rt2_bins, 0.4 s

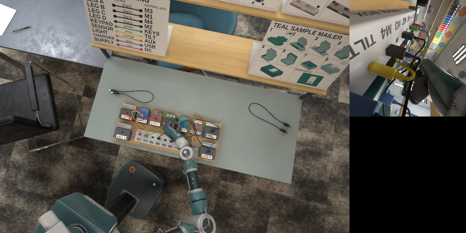R 582 -13 959, 83 36 -43, -39 92 3, 5, tips 18 32 107, 18 60 108, 7 45 62, -10 43 56, -22 42 51. Base. Camera 441 -127 2155, 13 10 -99, 55 -84 -1

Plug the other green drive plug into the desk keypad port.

0 124 140 120 128 128 128 255 128 129 127 128 128 128 128 128 128 128 128 128 128 128 128 128 128 128
